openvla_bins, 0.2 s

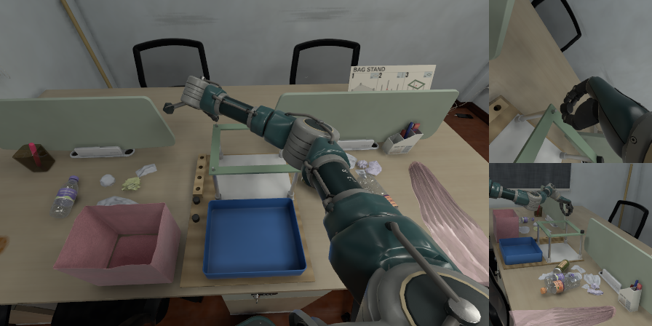R -111 -180 775, 27 45 85, -21 -83 51, 19, tips 15 28 124, 24 61 126, 6 63 125, -10 42 60, -22 40 54. Base. Head -24 49. Camera 1470, 0 -65 -76

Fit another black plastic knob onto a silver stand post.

128 134 134 128 128 128 11 128 128 128 128 128 128 128 128 128 128 128 128 128 128 128 128 128 128 128 128
